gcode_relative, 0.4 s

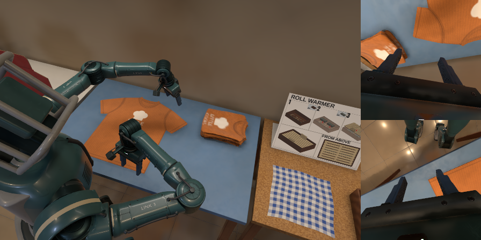R 287 -30 976, -13 -5 -99, -37 93 1, 66. L 645 184 1012, 28 0 -96, -6 100 -2, 82. Base. Camera 117 -541 1808, 43 54 -73, 81 -59 4

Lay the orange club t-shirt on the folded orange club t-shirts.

T1 G91 G1 X-7.1 Y12.4 Z-3.2 A-2.3 B5.4 C-0.9 S59.9
T2 G91 G1 X-12.7 Y67.3 Z-18.6 A0.2 B2.9 C11.2 S69.7
